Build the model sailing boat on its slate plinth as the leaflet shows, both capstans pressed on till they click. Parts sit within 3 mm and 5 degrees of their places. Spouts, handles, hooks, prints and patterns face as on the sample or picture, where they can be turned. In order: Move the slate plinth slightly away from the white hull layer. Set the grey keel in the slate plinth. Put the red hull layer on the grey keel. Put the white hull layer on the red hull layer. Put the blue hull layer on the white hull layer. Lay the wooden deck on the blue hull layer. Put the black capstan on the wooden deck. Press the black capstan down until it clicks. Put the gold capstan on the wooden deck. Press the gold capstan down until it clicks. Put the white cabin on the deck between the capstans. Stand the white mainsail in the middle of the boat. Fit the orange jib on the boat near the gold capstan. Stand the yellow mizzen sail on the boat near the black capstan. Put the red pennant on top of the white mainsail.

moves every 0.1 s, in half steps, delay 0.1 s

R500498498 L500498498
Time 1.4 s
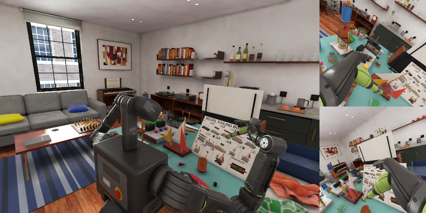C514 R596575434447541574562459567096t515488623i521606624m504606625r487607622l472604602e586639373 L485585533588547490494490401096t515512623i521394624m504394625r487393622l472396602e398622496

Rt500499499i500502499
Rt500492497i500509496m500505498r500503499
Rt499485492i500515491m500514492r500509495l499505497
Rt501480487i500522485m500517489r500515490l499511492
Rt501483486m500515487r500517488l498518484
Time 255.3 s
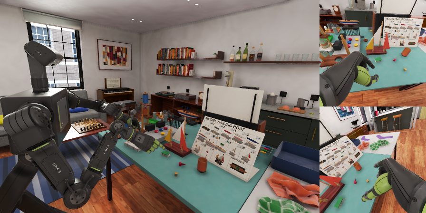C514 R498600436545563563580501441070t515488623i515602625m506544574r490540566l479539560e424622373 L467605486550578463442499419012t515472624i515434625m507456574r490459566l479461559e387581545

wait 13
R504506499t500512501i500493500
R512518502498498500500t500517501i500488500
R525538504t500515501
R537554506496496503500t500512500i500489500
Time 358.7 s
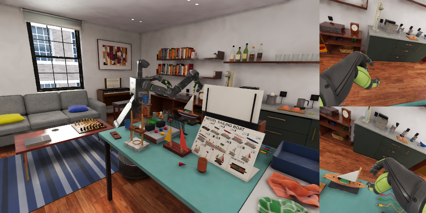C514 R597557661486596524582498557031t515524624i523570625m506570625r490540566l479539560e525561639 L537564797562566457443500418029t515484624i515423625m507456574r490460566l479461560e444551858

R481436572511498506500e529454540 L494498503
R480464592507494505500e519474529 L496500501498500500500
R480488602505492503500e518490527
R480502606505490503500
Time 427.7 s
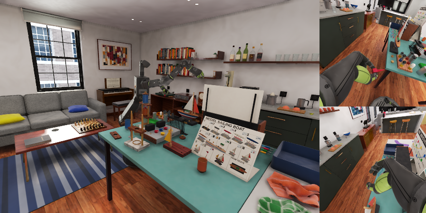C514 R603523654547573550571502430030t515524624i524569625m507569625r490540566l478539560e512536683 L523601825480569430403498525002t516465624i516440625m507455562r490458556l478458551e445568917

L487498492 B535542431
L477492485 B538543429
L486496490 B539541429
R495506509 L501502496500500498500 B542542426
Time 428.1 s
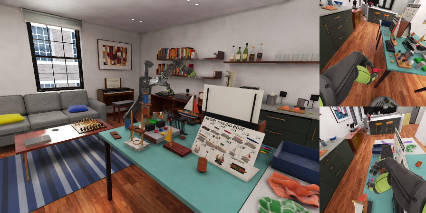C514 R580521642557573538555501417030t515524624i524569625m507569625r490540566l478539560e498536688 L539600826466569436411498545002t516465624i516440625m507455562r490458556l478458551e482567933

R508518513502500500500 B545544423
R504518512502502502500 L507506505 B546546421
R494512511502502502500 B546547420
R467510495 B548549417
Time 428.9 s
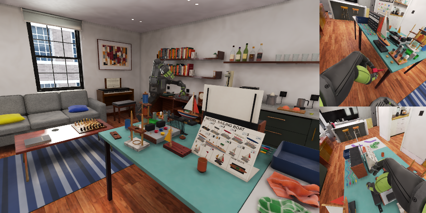C514 R528522634569573507508501400030t515525624i524569625m507569625r490540566l478539560e477536711 L579600816441569459443500582002t516465624i516440625m507455562r490458556l478458551e581566934

B549551413
R516524471 B549550415
R496516474 L491502483 B547549417
R480504487 L481498497 B546548418
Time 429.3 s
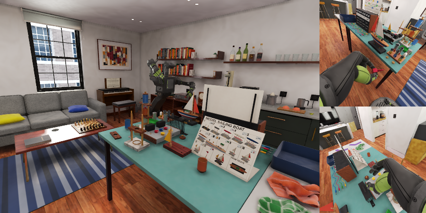C514 R506524639567573489483501401030t515524624i524569625m507569625r490540566l478539560e476532729 L601601800431568476466499594002t516465624i516440625m507455562r490458556l478458551e631567912

R480494499 B544546420
L489500506 B543545423
R502498498498502500500 B542544424
B540543427
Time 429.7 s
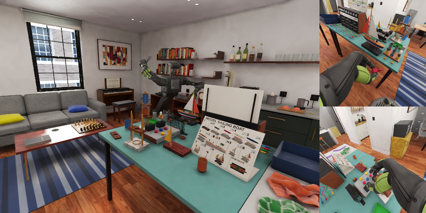C514 R475523650564572473459502409030t515524624i524569625m507569625r490540566l478539560e476529745 L608600785429570493490500599002t516465624i516440625m507455562r490458556l478458551e670567885

L527508494 B539542431
B537541434
B535538437
B532536441
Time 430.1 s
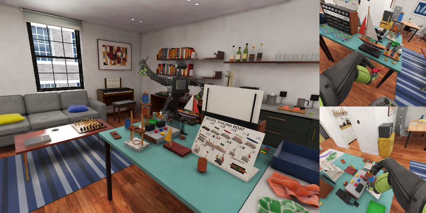C514 R464523662556573460441501419030t515524624i524569625m507569625r490540566l478539560e480531756 L621602767428569508510499599002t516465624i516440625m507455562r490458556l478458551e698568854

B529532446
B526529452
B524526456
B522524460
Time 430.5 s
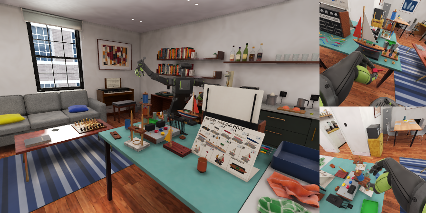C514 R451523675549572451429501430030t515524624i524569625m507569625r490540566l478539560e483531766 L623601754430569519526499597002t516465624i516440625m507455562r490458556l478458551e715568826

B519521466
L500498502 B515518472
B512515477
B509511482
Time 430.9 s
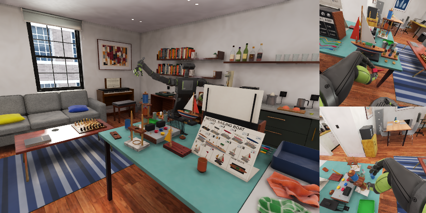C514 R446523684544573447422501437030t515524624i524569625m507569625r490540566l478539560e486531771 L624601745433569526535499594002t516465624i516440625m507455562r490458556l478458551e724568806

B506507488
B503504493
hold
hold
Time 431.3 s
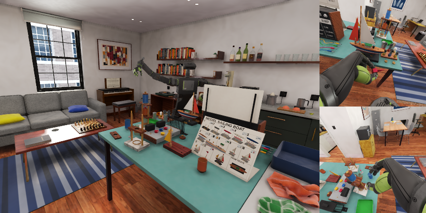C514 R444524687542573445420501440030t515524624i524569625m507569625r490540566l478539560e488531774 L624601743433569528538499592002t516465624i516440625m507455562r490458556l478458551e726568799

hold
hold
hold
hold
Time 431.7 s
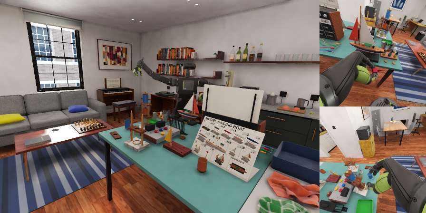C514 R443524687542572445420501440030t515524624i524569625m507569625r490540566l478539560e488531774 L624601743434569528538499592002t516465624i516440625m507455562r490458556l478458551e726568799

B502502500
B507506499
B512511498
B517515497
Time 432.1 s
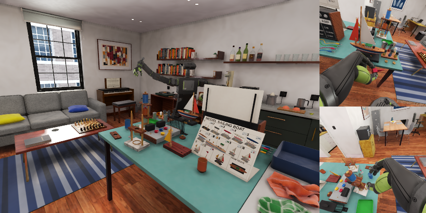C514 R444524687542572445420501440030t515524624i524569625m507569625r490540566l478539560e489531773 L625601742434569528538499592002t516465624i516440625m507455562r490458556l478458551e727568798

B522519496
B526523495
B530527494
B534530494
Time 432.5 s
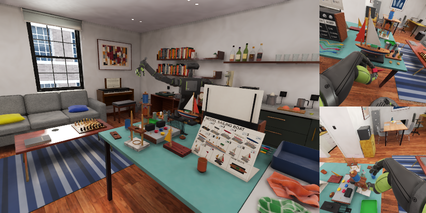C514 R453524679541573445419501441030t515524624i524569625m507569625r490540566l478539560e497531766 L635601732434569529539499592002t516465624i516440625m507455562r490458556l478458551e736568789

B538533493
B541536492
B544539492
B547542492
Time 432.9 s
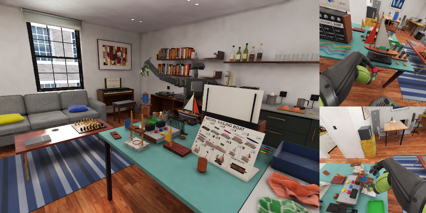C514 R466524667540572444418501443030t515524624i524569625m507569625r490540566l478539560e511531754 L649601716435569531542499591002t516465624i516440625m507455562r490458556l478458551e751568771

B550544491
B552545490
B553547490
B554547490
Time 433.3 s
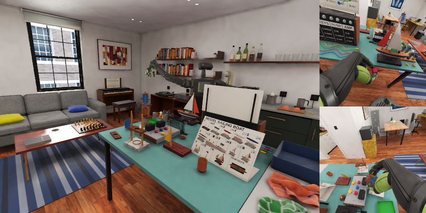C514 R483523651538572443416501445030t515524624i524569625m507569625r490540566l478539560e530531737 L667601695435569533544499590002t516465624i516440625m507455562r490458556l478458551e770568748

B554547490
B555548490
B555549490
B554548490
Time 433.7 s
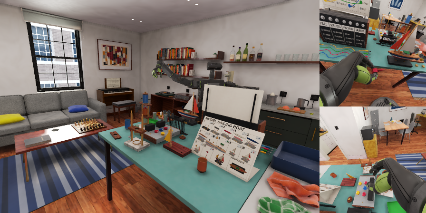C514 R501524634537572442415501448030t515524624i524569625m507569625r490540566l478539560e551531718 L686601672437569535547499588002t516465624i516440625m507455562r490458556l478458551e790568721

B553546491
B551545491
B549543491
B547542491
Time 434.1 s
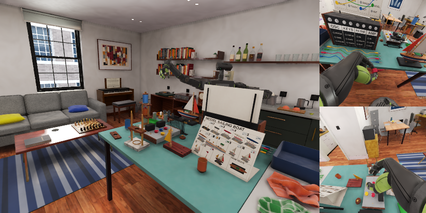C514 R518524616535573441413501450030t515524624i524569625m507569625r490540566l478539560e570531699 L704601649437569537549499587002t516465624i516440625m507455562r490458556l478458551e810568695

B544538492
B541536493
B538533493
B534530494
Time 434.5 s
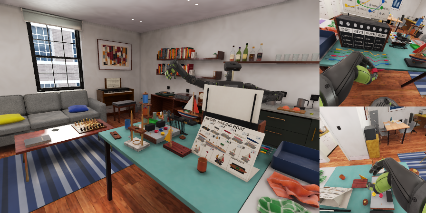C514 R531523601534573440412501452030t515524624i524569625m507569625r490540566l478539560e586531682 L718601630438569538551499586002t516465624i516440625m507455562r490458556l478458551e826568673

B529526494
B525522495
B521518496
B516514497
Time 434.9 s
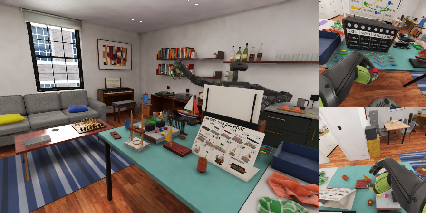C514 R540523592532573439411501454030t515524624i524569625m507569625r490540566l478539560e596531671 L727601617439569539553499585002t516465624i516440625m507455562r490458556l478458551e836568657

B511510498
B506506499
hold
hold
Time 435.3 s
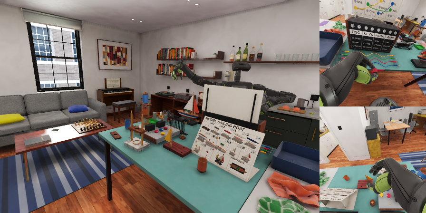C514 R543523588532573439411501454030t515524624i524569625m507569625r490540566l478539560e600531666 L730601612439569539553499585002t516465624i516440625m507455562r490458556l478458551e840568651

hold
hold
hold
hold
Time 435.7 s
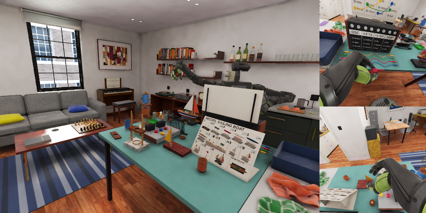C514 R542524589532572439411501454030t515524624i524569625m507569625r490540566l478539560e601531666 L730601613439569539553499585002t516465624i516440625m507455562r490458556l478458551e840568651

hold
hold
hold
B502499500
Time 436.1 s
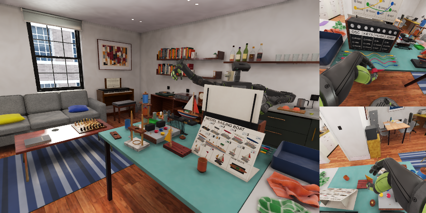C514 R543524588532573439411501454030t515524624i524569625m507569625r490540566l478539560e601531666 L730601613439569539553499585002t516465624i516440625m507455562r490458556l478458551e840568651

R504496501 B508495502
B518489505
B529483508
B538478509
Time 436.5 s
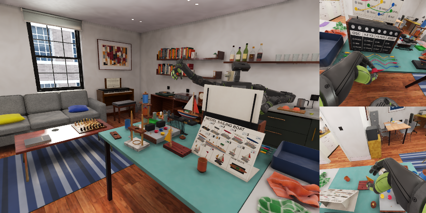C514 R542522583533572439412500453030t515524624i524569625m507569625r490540566l478539560e599531661 L728601609439569538552499585002t516465624i516440625m507455562r490458556l478458551e838568648

R494508489 B545474511
B551471513
B553469514
B553469513
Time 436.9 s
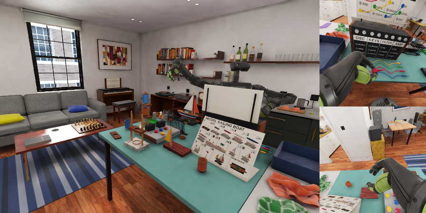C514 R533524555535572441413501450030t515524624i524569625m507569625r490540566l478539560e589531639 L719601588438569536549499587002t516465624i516440625m507455562r490458556l478458551e828568633

B551470513
B547473512
B539477510
B531482508
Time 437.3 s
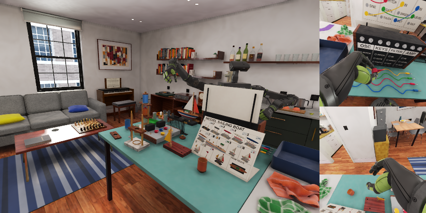C514 R525524526537573442415501447030t515524624i524569625m507569625r490540566l478539560e577531612 L709601567436569534546499589002t516465624i516440625m507455562r490458556l478458551e817568616

B521488506
B511494503
hold
hold
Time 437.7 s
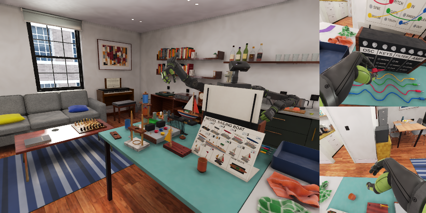C514 R522524516538573443416501446030t515524624i524569625m507569625r490540566l478539560e573531600 L707601559436569533545499589002t516465624i516440625m507455562r490458556l478458551e813567609

hold
hold
hold
hold
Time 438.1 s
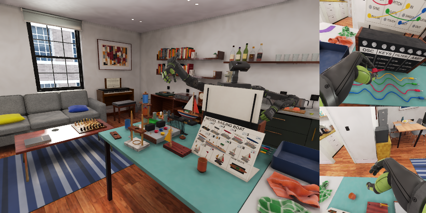C514 R523523517538572443416501446030t515524624i524569625m507569625r490540566l478539560e573531600 L707601560436569533545499589002t516465624i516440625m507455562r490458556l478458551e813568608

hold
hold
hold
R503498504t500501500m500499500
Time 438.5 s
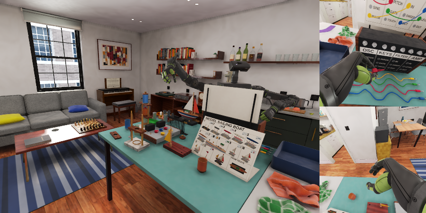C514 R523523517538573443416501446030t515524624i524569625m507569625r490540566l478539560e573531600 L707601560436569533545499589002t516465624i516440625m507455562r490458556l478458551e813568608

R502510502t500505500i500496500m500496500
R502526502500498500500
R497554505500496500500t500505500i500496500m500496500
R495576507500494502500t500501500i499500500m499500500
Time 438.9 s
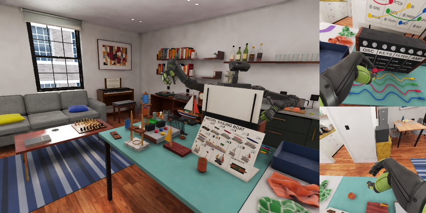C514 R523528517539573443417501445023t515529624i524566625m507566625r490540566l478539560e572535600 L707601560436569533545499589002t516465624i516440625m507455562r490458556l478458551e813568608

R495594509500494502500t500506498i500497499m500497499r500500499l501500499
R496600511500494502500t500501500i500498500m500498500r500500501l501500500
R494602515500492500500t500506498i500497499m500497499r500500499l501500499
R495602517500492500500t501511497i499495499m500495498r500500498l500500497e478556554
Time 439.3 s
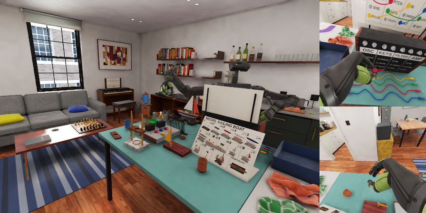C514 R521550518540573445419500441016t515532624i524563625m506563625r490540566l479539559e565553607 L707601560436569533545499589002t516465624i516440625m507455562r490458556l478458551e813568608

R495598521500494502500t500497501i500502501m500501501r500500501l500499500e476540568
R496594527500494502500t500501500i500500501m500499500r500501500l500499500e478530566
R495584531500494502500t499492502i501502501m500502502r500500502l500500502e485522557
R496580529500494502500e488512551
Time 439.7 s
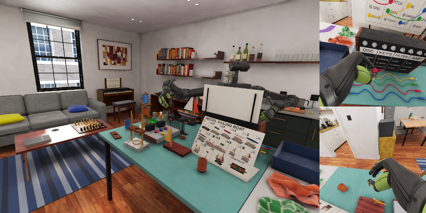C514 R520571523542573447422500437013t516535623i523563625m506562624r490540565l479539559e560563620 L707601560436569533545499589002t516465624i516440625m507455562r490458556l478458551e813568608

R496576529502494500500e492508542
R499580531502494500500e498532529
R497584533502494502500e507556519
R494592537502494502500
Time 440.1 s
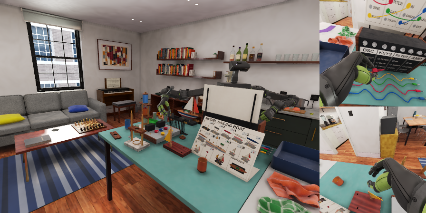C514 R518589529544574449425500434017t515531624i524563625m506563625r490540566l479539560e559567630 L707601560436569533545499589002t516465624i516440625m507455562r490458556l478458551e813568608

R492596540500494502500
R497596535500494502500
R502588526
R508566511500498500500
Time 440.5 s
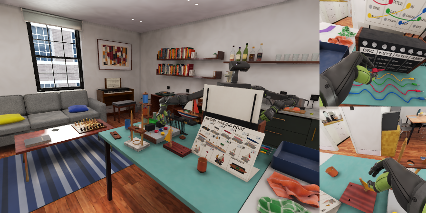C514 R517609536546575452428499431017t515531624i524563625m506563625r490540566l479539560e561579633 L707601560436569533545499589002t516465624i516440625m507455562r490458556l478458551e813568608

R514540496
R513516492
hold
hold
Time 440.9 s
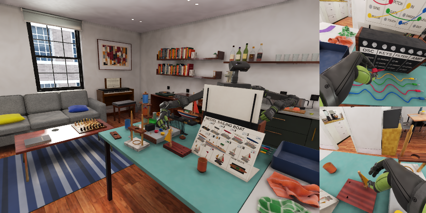C514 R519618536546575452428499430017t515531624i524563625m506563625r490540566l479539560e564585633 L707601560436569533545499589002t516465624i516440625m507455562r490458556l478458551e813568608

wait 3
R502494502
R500492502
hold
hold
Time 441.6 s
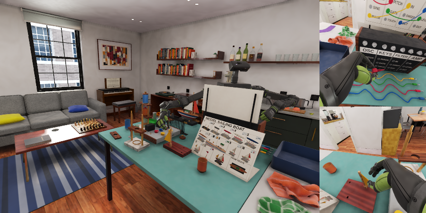C514 R518617536546575452428499430017t515531624i524563625m506563625r490540566l479539560e564585633 L707601560436569533545499589002t516465624i516440625m507455562r490458556l478458551e813568608

R502496502
hold
R504502497
R507510493
R512520486
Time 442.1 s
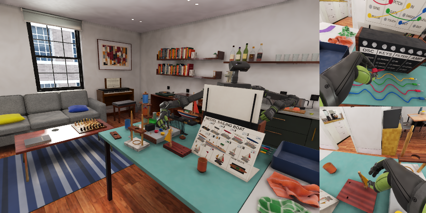C514 R519618535546575452428499430017t515531624i524563625m506563625r490540566l479539560e564585632 L707601560436569533545499589002t516465624i516440625m507455562r490458556l478458551e813568608

R519528479
R521530479
R518524485500500500500
R513514492
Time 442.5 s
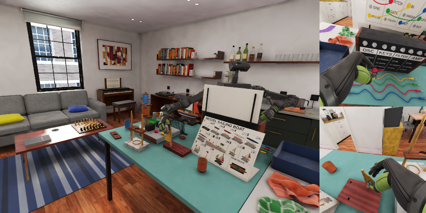C514 R522624530546575452428499430017t515531624i524563625m506563625r490540566l479539560e566588629 L707601560436569533545499589002t516465624i516440625m507455562r490458556l478458551e813568608

hold
R502498502
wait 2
Rt501509500i497494499m498492497
hold
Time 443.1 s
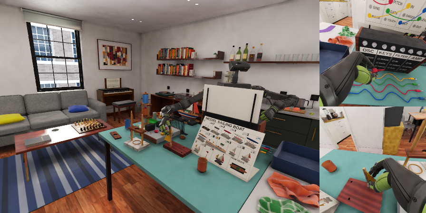C514 R523626529546575452428500430017t515531624i524563625m506563625r490540566l479539560e566589628 L707601560436569533545499589002t516465624i516440625m507455562r490458556l478458551e813568608

Rt501510499i498494499m499492497
Rt501509498i499493498m500493497
Ri500493498m500493498
Rt501509498i500493498m500493497
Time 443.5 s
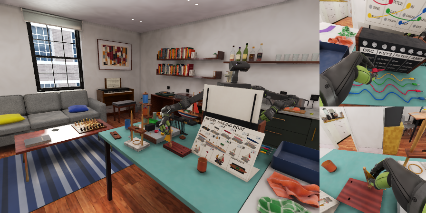C514 R523626529546575452428500430000t516540624i521556624m505554622r490540566l479539560e566589628 L707601560436569533545499589002t516465624i516440625m507455562r490458556l478458551e813568608

Rt501514496i500493497m500493496
Rt501516495i499492497m500492495
Rt502519492i499492496
Rt502520491
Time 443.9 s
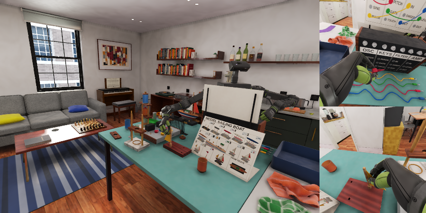C514 R523626529546575452428500430000t516541624i521553624m504553622r490540566l479539560e566589628 L707601560436569533545499589002t516465624i516440625m507455562r490458556l478458551e813568608

Rt501520491
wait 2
R503490504
R502482502
R500474502
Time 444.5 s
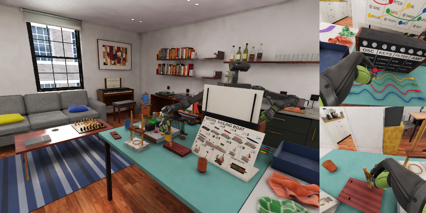C514 R523625530546575452428500430000t516542624i521554623m503553622r490540566l479539560e566589628 L707601560436569533545499589002t516465624i516440625m507455562r490458556l478458551e813568608

R502470502
R503470504
R502464502
R504450501e485472506
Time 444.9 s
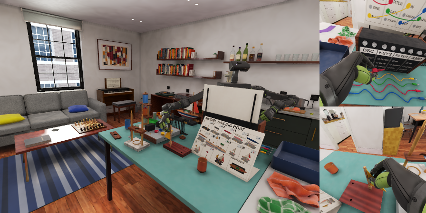C514 R523620530546575452428499430000t516542624i521554624m503553622r490540566l479539560e565587629 L707601560436569533545499589002t516465624i516440625m507455562r490458556l478458551e813568608

R504430499
R504412497498502498500
R503400495498504498500
R505394495500504498500
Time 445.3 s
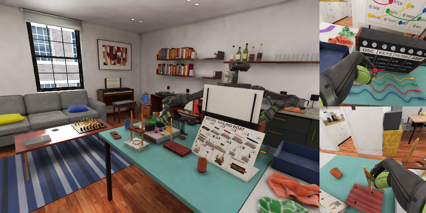C514 R523604529546574451427500431000t516542624i521554624m503553622r490540566l479539560e562580631 L707601560436569533545499589002t516465624i516440625m507455562r490458556l478458551e813568608

R505394495498504498500
R505394495498504498500
R505396495498504498500
R504402497498504498500 Lt501489497r499499499
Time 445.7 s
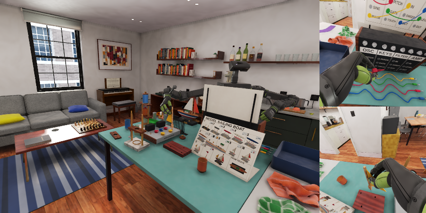C514 R524581527545573449425500433000t516542624i521554624m503553622r490540566l479539560e559569631 L707601560436569533545499589002t516465624i516440625m507455562r490458556l478458551e813568608

R504412499498506498500
R502416500e505484467
R504412497498504498500e513500441
R505412493498504498500e518494430
